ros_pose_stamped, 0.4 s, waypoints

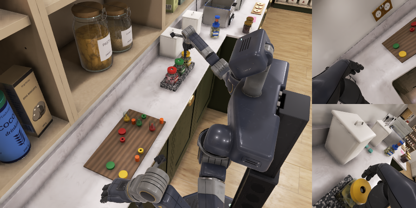R 516 -682 130, 0 0 -100, 25 -97 0, 68, tips 15 5 124, 24 88 126, 6 89 125, -9 40 65, -21 40 58. L 299 457 259, 0 0 -100, -100 0 0, 96, tips 15 12 123, 21 -106 124, 4 -106 125, -13 -107 122, -28 -104 102. Base. Camera 37 760 1047, 32 -66 -68, -90 -44 0
right_pose: {position: {x: 0.5157, y: -0.6815, z: 0.1304}, orientation: {x: 0.992, y: 0.129, z: -0.002, w: 0.000}}
right_gripper: {position: 0.0683}
right_thumb: {thumb_x: 0.0147, thumb_y: 0.0052, thumb_z: 0.1243}
right_index: {index_x: 0.0239, index_y: 0.0882, index_z: 0.1259}
right_middle: {middle_x: 0.0063, middle_y: 0.0888, middle_z: 0.1249}
right_ring: {ring_x: -0.0094, ring_y: 0.0396, ring_z: 0.0645}
right_little: {little_x: -0.0213, little_y: 0.0396, little_z: 0.0585}
left_pose: {position: {x: 0.2990, y: 0.4568, z: 0.2593}, orientation: {x: 0.707, y: -0.707, z: -0.001, w: 0.001}}
left_gripper: {position: 0.0960}
left_thumb: {thumb_x: 0.0151, thumb_y: 0.0120, thumb_z: 0.1231}
left_index: {index_x: 0.0211, index_y: -0.1057, index_z: 0.1242}
left_middle: {middle_x: 0.0040, middle_y: -0.1062, middle_z: 0.1253}
left_ring: {ring_x: -0.0125, ring_y: -0.1069, ring_z: 0.1215}
left_little: {little_x: -0.0281, little_y: -0.1044, little_z: 0.1022}
base: {forward: 0.0000, left: 0.0000, turn_left: 0.000}

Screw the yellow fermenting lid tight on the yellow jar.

right_pose: {position: {x: 0.5153, y: -0.6823, z: 0.1302}, orientation: {x: 0.909, y: 0.417, z: 0.000, w: 0.000}}
right_gripper: {position: 0.0690}
right_thumb: {thumb_x: 0.0149, thumb_y: 0.0051, thumb_z: 0.1243}
right_index: {index_x: 0.0239, index_y: 0.0884, index_z: 0.1259}
right_middle: {middle_x: 0.0063, middle_y: 0.0889, middle_z: 0.1249}
right_ring: {ring_x: -0.0104, ring_y: 0.0406, ring_z: 0.0655}
right_little: {little_x: -0.0211, little_y: 0.0396, little_z: 0.0586}
left_pose: {position: {x: 0.2987, y: 0.4566, z: 0.2594}, orientation: {x: 0.707, y: -0.707, z: -0.001, w: 0.002}}
base: {forward: -0.0001, left: 0.0000, turn_left: 0.000}
